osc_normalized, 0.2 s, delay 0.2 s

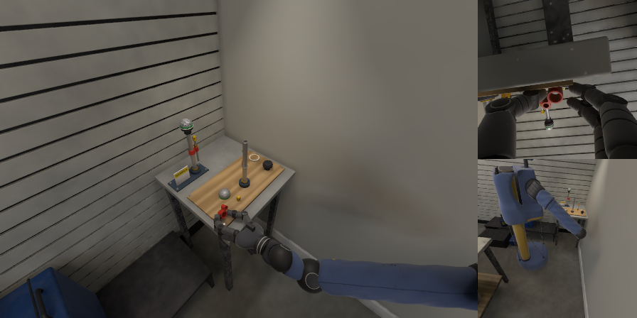R 549 156 792, 52 83 -20, -81 55 20, 38, tips 0 -31 177, 15 30 178, -15 29 178. Base. Head 11 40. Camera 138 12 1463, 75 15 -65, 20 -98 0

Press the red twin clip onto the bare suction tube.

[0.004, 0.001, 0.011, 0.000, 0.000, 0.000, 0.31, 0.000, -0.020, 0.000, 0.000, 0.000, 0.001, 0.000, 0.016, 0.000, 0.000, 0.000, 0.000, 0.000, 0.000]
